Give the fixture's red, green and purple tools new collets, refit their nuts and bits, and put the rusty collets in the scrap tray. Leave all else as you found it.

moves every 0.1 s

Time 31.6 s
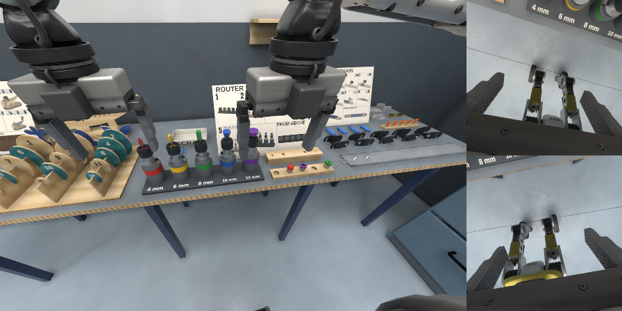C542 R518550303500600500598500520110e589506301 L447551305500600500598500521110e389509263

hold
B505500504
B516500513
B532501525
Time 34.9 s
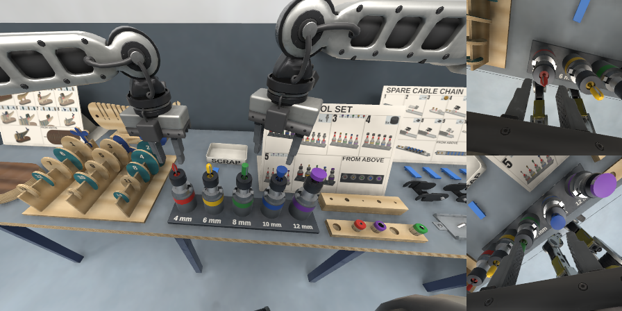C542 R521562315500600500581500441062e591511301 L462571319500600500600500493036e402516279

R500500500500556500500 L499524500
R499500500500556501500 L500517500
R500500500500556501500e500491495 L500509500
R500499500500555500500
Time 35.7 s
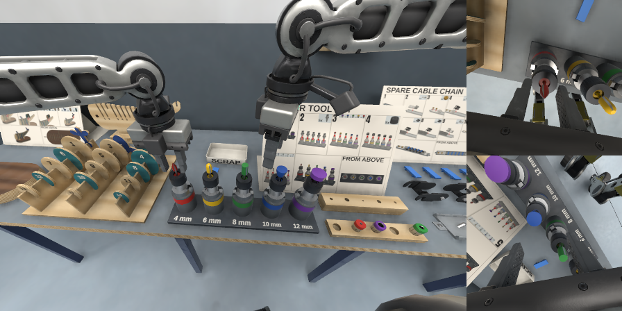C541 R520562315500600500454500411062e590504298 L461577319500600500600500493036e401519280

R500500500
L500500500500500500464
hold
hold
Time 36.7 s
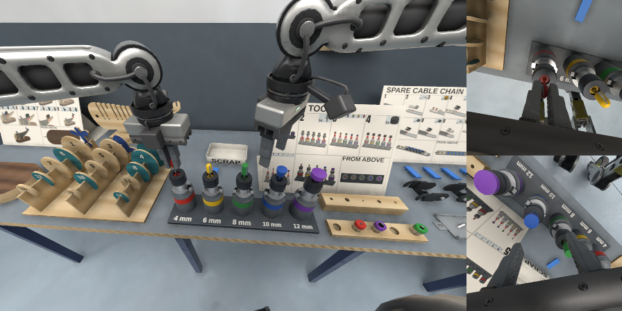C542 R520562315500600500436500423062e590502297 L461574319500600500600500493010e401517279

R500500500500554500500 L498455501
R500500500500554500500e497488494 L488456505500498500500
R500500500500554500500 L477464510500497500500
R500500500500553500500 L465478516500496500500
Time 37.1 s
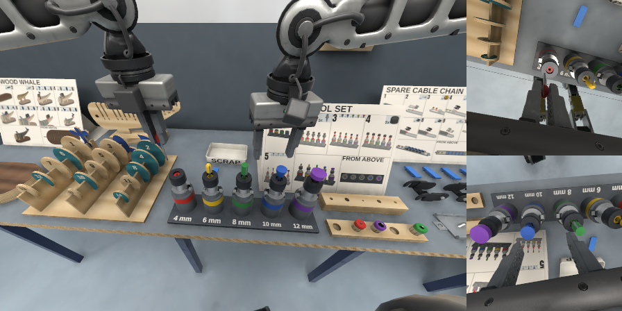C541 R520562315500600500400500502062e589497295 L456554321500600500600500495010e401511276

R500500500500553500500 L457490519500495500500
R500500500500554500500e495486492 L453496521500494500500e488501490
R500500500500554500500 L453497520500494500500
R500500499500554500500 L454496520500495501500
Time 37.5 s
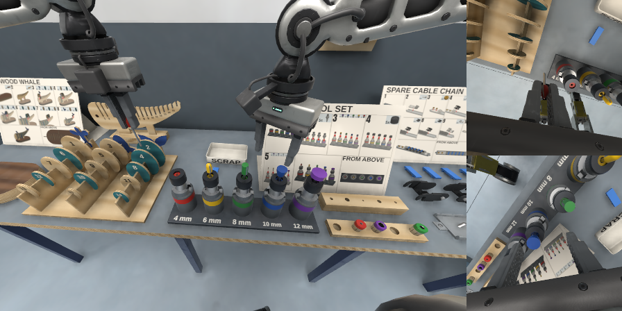C542 R521562315500600500431500572062e587492292 L438551330501600500600499503010e396511272

R498500500500550500500 L454497520500495501500
R486502501500531500500 L455497521500495500500
R472504502500512500500e472490508 L457498519501495500500
R459506503e460492514 L466502515501496501500
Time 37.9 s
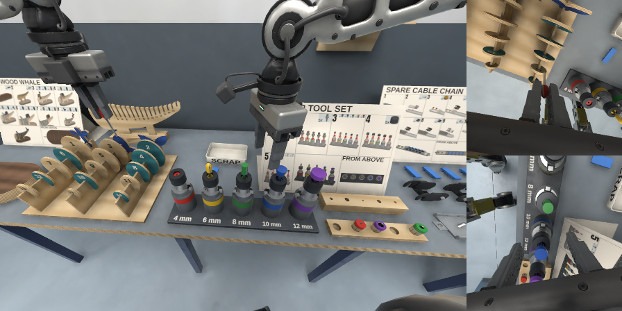C542 R515563315500600500472500596062e580488292 L419550338501600500599499510010e395513272

R450507503e452495516 L477506510500497501500
R446508503500500501500e449499516 L489505506
R446508503
R446507503
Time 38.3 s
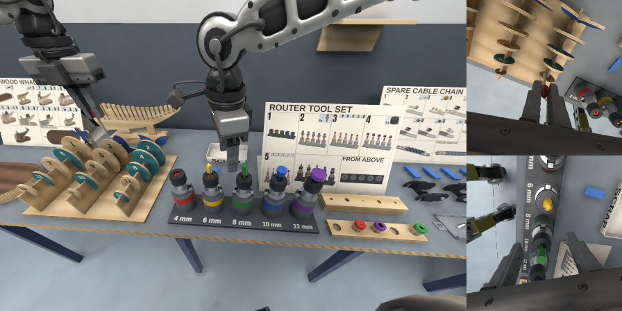C542 R496566317500600500473500596062e558487299 L412552341500600500599500513010e396514273

R446507504
R446508504
R448508503500501500500
R457506503
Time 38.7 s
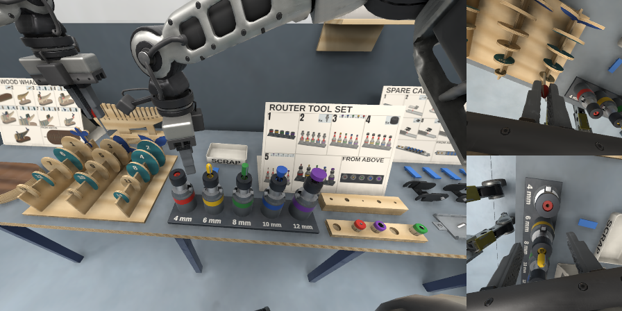C542 R473569318501600500473500596062e536493302 L412552341500600500599500513010e396514273

R468504502500500501500
R483502502
hold
hold
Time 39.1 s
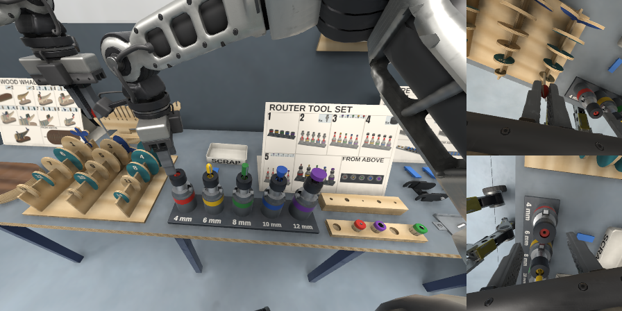C542 R461571319500600499474501596062e528496302 L412552341500600500599500513010e396514273

hold
R501504500500503500500
R501509500500507500500
R501514500500510500500
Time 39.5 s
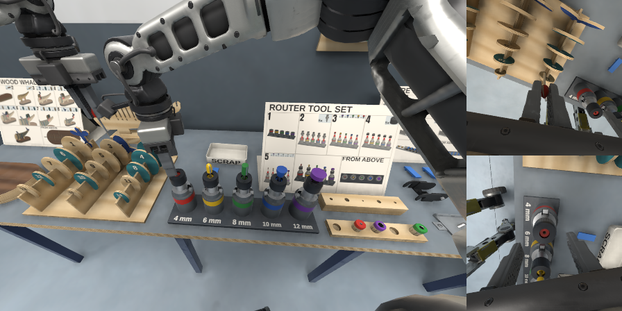C542 R462573319500600500478500598062e528497302 L412552341500600500599500513010e396514273

R501517500500512500500
R501522500500511500500
R500525500500507500500
R500522500500503500500
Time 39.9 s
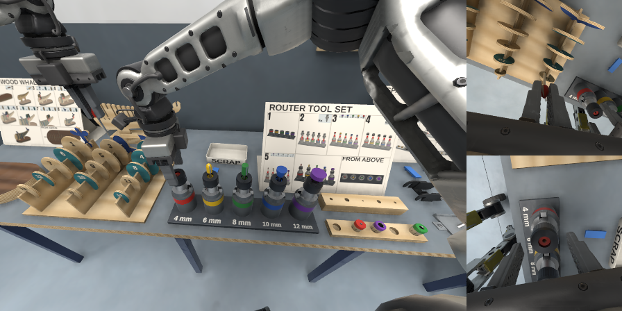C542 R462582319500600500493500600062e526499303 L412552341500600500599500513010e395514273

R500516500
R500509500
hold
hold
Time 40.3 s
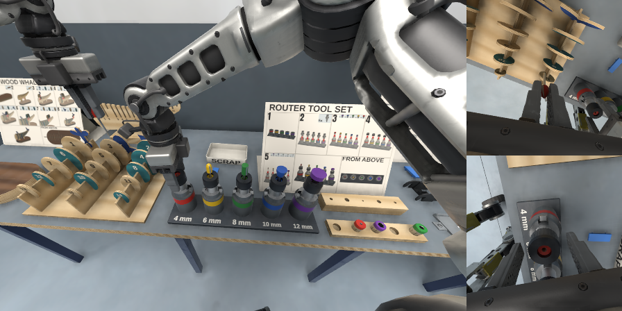C542 R462586319500600500493500600062e525501303 L412552341500600500599500513010e396514273

hold
R500499500500500500460
R500499500500500500460
R500500500500500500460
R500500500500500500490
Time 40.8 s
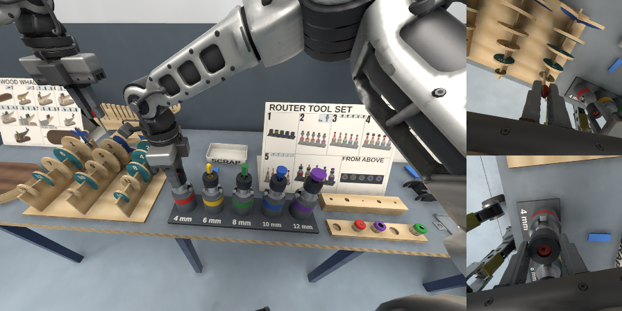C542 R462586319500600499493501600041e526501303 L412552341500600500599500513010e396514273

R500500500500488500490
R500500500501466500490
R500500500501450500500
R500500500500444500500
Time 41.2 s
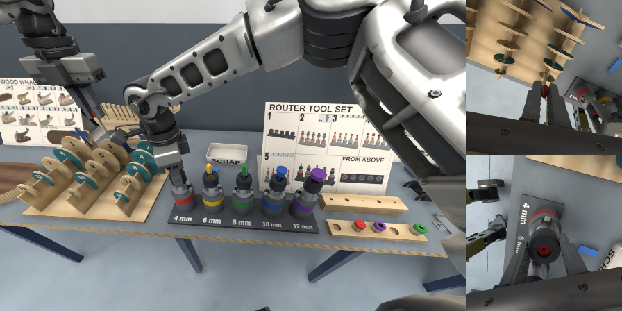C542 R462586319500600500454500589041e527504305 L412552341500600500599500513010e396514273

R500500500500443500500
R500500500500444500500
R500500500500444500500
R500500500500444501500
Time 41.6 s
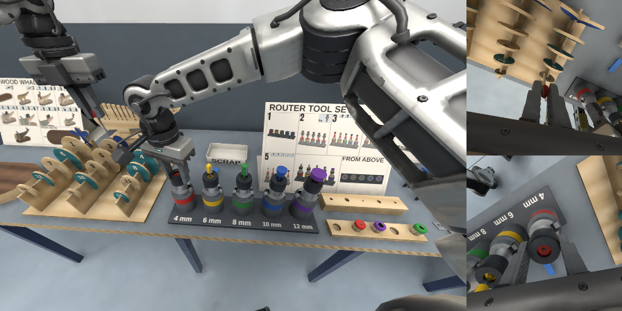C542 R462586319501600500403501526041e529509309 L412552341500600500599500513010e396514273

R500500500500445501500
R500500499500445500500
R500500499500444500500
R501500500500444500500e504506503
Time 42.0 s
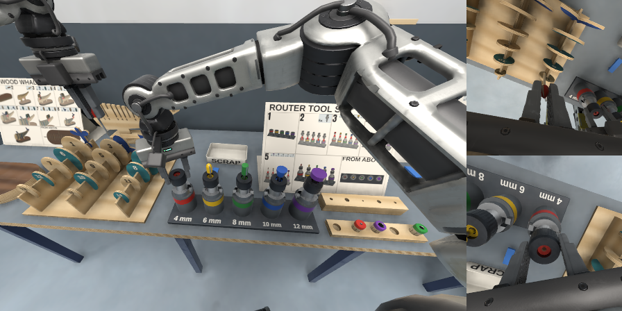C542 R462586319501600500415501447041e531514311 L412552341500600500599500513010e396514273

R501500500500444501500
R501500500500444500500
R500500500500444500500
R500500500500444500500
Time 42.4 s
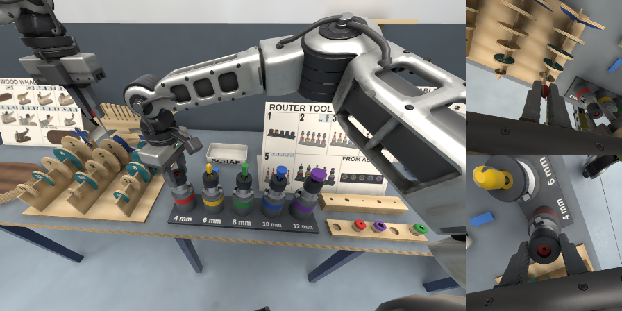C542 R462586319500600500481500402041e532517313 L412552341500600500599500513010e396514273

R500500500500444500500
R500500500500444500500
R500500500500445500500
R500500500500445500500
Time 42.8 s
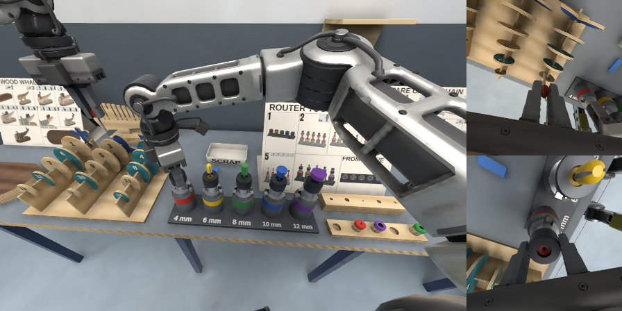C542 R462586319500600500558500419041e533521314 L412552341500600500599500513010e396514273

R500500500500444500500
R500499500500444500500e501503501
R500499500500444500500
R500499500500444500500
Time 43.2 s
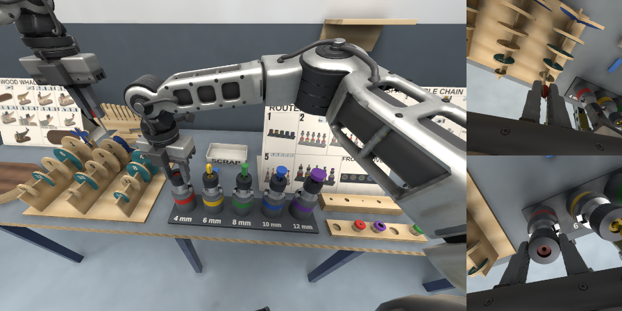C542 R462586319500600500597500477041e533523314 L412552341500600500599500513010e396514273

R500499500500444500500
R500499500500444500500
R500499500500444500500
R500499500500444500500
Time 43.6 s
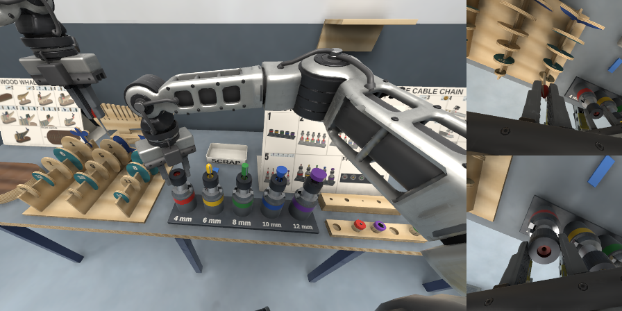C542 R462586319500600500577500564041e534526315 L412552341500600500599500513010e396514273

R500499500500457500500
R500500500500478500500
hold
hold
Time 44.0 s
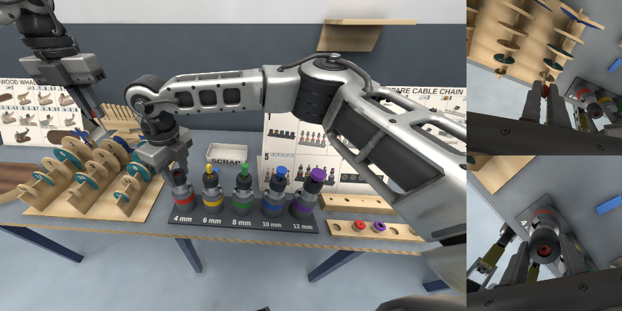C542 R462586319500600500546500589041e534527315 L412552341500600500599500513010e395514273

hold
R500500500500500500513
hold
hold
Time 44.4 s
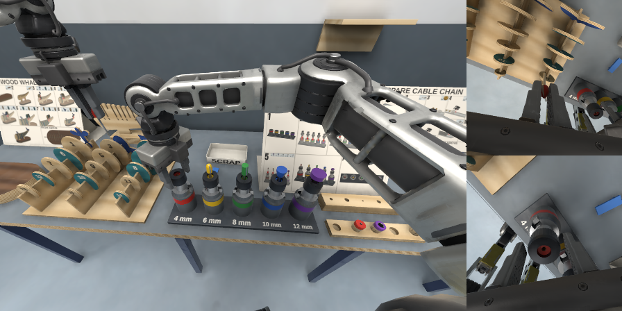C542 R462586319500600500546500589054e534527315 L412552341500600500599500513010e395514273

hold
R500500500500513500500
R500500500500535500500e500494499
R500500500500551500500
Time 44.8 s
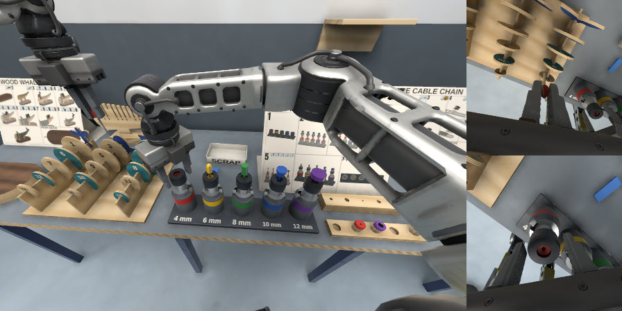C542 R462586319500600500572500569054e534526315 L412552341500600500599500513010e395514273

R500500500500556500500
R500500500500556500500
R500500500500556500500
R500500500500557500500
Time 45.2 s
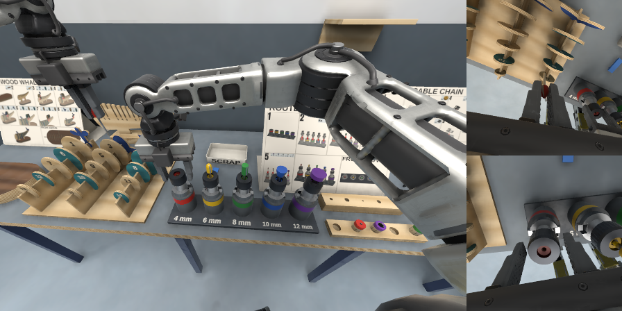C542 R462586319500600500600500494054e534524315 L412552341500600500599500513010e396514273

R500500500500557500500e500492498
R500500500500557500500
R500499500500557500500
R500499500500557501500
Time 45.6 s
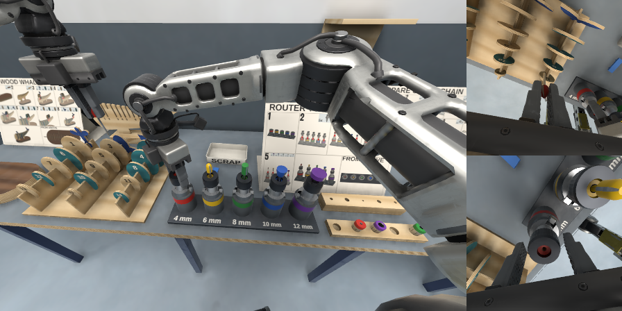C542 R462586319500600500562500422054e533521314 L412552341500600500599500513010e396514273

R500500500500557501500
R500500500500556500500
R500500500500556500500e497491497
R500500500500557500500
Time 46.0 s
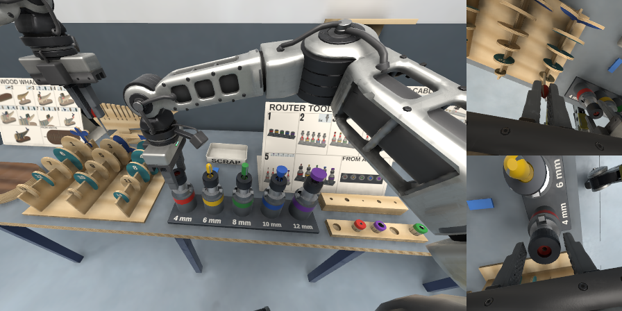C542 R462586319500600500484500401054e533518313 L412552341500600500599500513010e396514273

R500500499500557500500
R500500500500557500500e497490496
R500500500500557500500
R500500500500556501500
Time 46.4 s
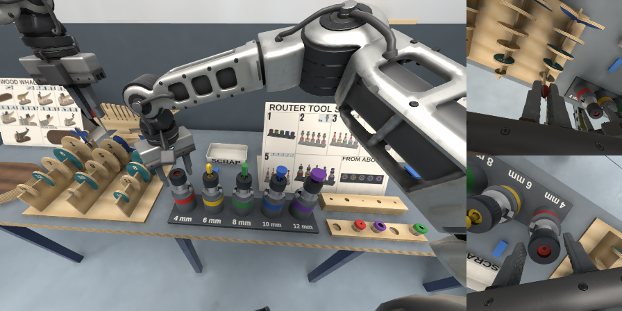C542 R462586319500600500416501446054e531514311 L412552341500600500599500513010e396514273

R500500500500556501500
R500500500499557500500e496488494
R500500500499557500500
R500500500500557500500
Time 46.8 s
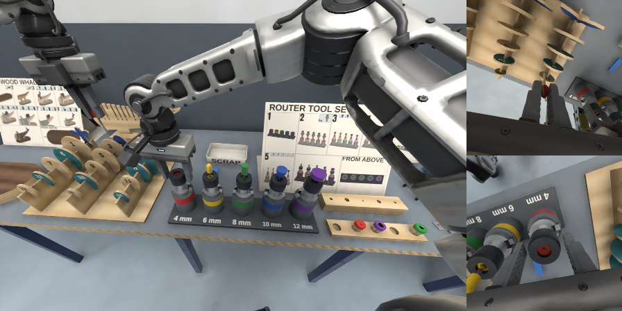C542 R462586319500600500403500526054e530509309 L412552341500600500599500513010e396514273

R500500500500556500500
R500500500500556500500
R500500500500557500500
R500499500500547500500
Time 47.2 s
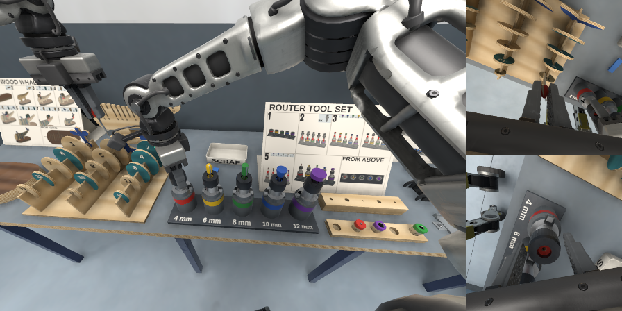C542 R462586319500600500453500588054e528504306 L412552341500600500599500513010e396514273

R500500500500530500500
R500500500500515500500
hold
R500500500500501500500
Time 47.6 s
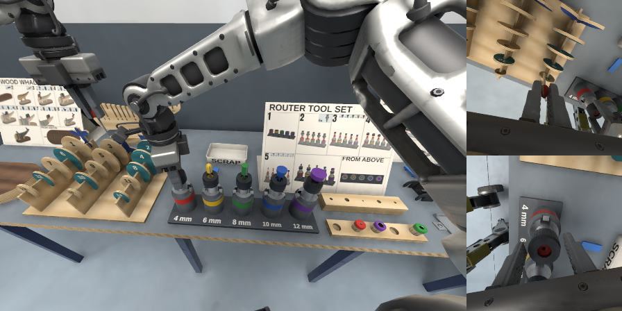C542 R462586319500600500472500596054e527503305 L412552341500600500599500513010e396514273

hold
R500500500500500500460
R500500500500500500460
R500500500499500500460
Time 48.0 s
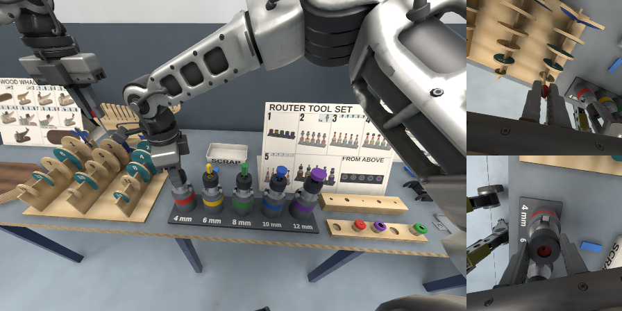C542 R462586319500600500472500596041e527503305 L412552341500600500599500513010e396514273

hold
R500500500500488500500
R500500499500466500500
R500500500500450500500
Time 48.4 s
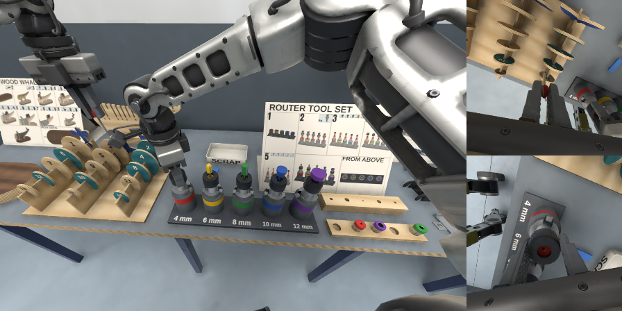C541 R462586319500600500452500588041e528504306 L412552341500600500599500513010e396514273

R500500500500445500500
R500500500500444500500
R500500500500444500500
R500500500500444500500
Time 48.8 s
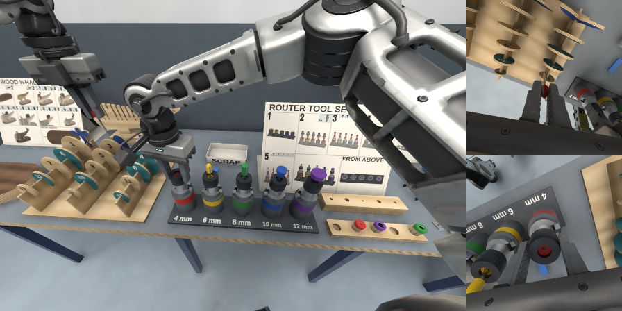C542 R462586319500600500403500525041e530509309 L412552341500600500599500513010e395514273

R500500500500444500500
R500500500501444500500
R500500500501445500500e502506503
R500500500501445500500
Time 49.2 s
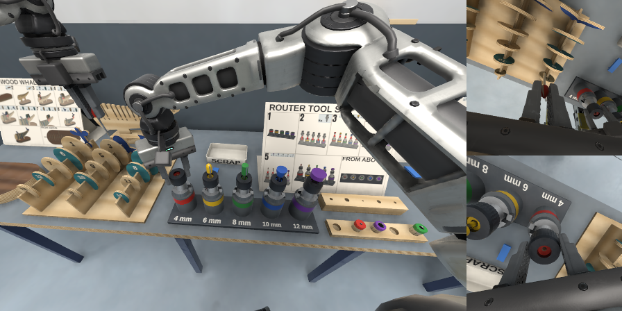C542 R462586319500600500421500438041e532514311 L412552341500600500599500513010e396514273

R500500500500444500500
R500500500500444500500
R500500500500444500500
R500500500501444500500
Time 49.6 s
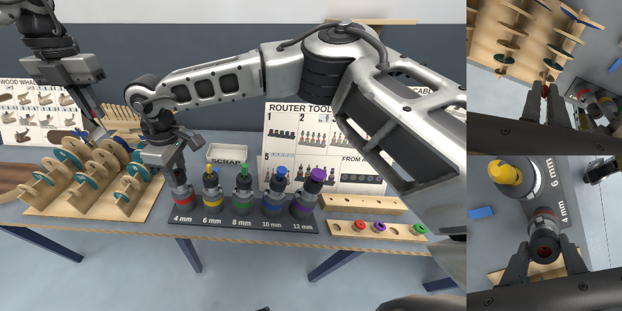C542 R462586319500600500492500400041e533518313 L412552341500600500599500513010e396514273

R500500500501444500500
R500500500500444500500
R500500500500444500500
R500500500500444501500e502503501
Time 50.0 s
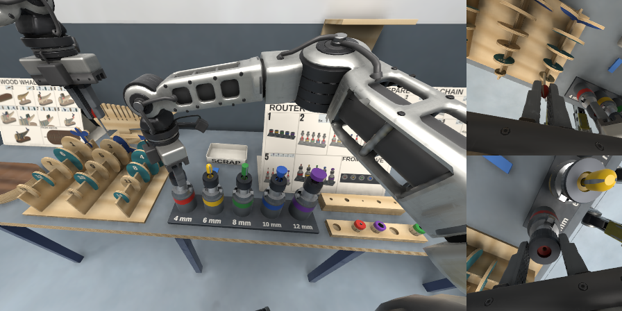C542 R462586319500600500568500426041e533521314 L412552341500600500599500513010e396514273

R500500500500444501500
R500500500501444500500
R500500500500444500500
R500500500500444500500
